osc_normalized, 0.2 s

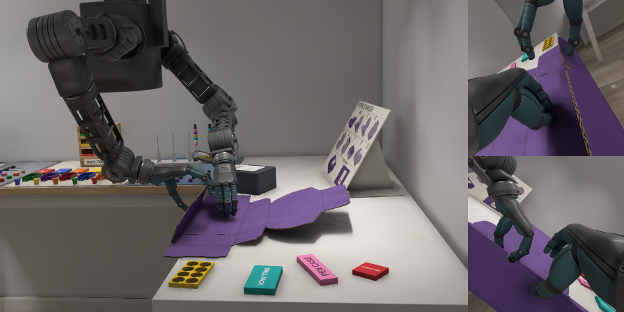R 277 -369 81, 54 10 -83, 82 15 55, 64, tips 16 7 125, 21 86 125, 4 86 125, -12 87 122. L 328 -286 19, 4 -16 -99, -23 96 -16, 10, tips 15 -35 124, 21 -59 126, 4 -60 125, -12 -60 122. Base. Camera 565 -1689 422, -14 98 -17, 99 13 -5

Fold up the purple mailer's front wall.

[-0.156, -0.025, 0.019, 0.000, 0.000, 0.000, 0.06, -0.005, 0.006, -0.002, 0.000, 0.000, 0.000, 0.000, 0.000, 0.000, 0.000, 0.000, 0.000, 0.000, 0.000, 0.000, 0.000, 0.000, 0.000, 0.79, 0.000, 0.000, 0.000, 0.000, 0.000, 0.000, 0.000, 0.000, 0.000, 0.000, 0.000, 0.000, 0.000, 0.000, 0.000]
